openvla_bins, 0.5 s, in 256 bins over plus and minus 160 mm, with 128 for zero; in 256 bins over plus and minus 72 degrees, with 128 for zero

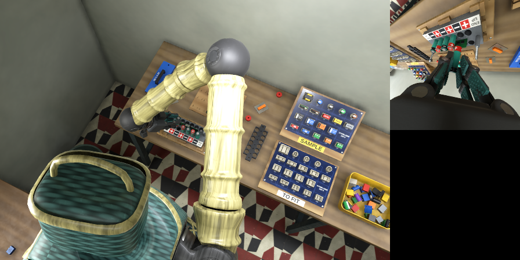R -90 -38 1423, 60 0 80, -42 -85 31, 17. Base. Camera 2269, 1 -35 -94

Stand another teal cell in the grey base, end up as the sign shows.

125 139 158 134 147 131 1 128 128 128
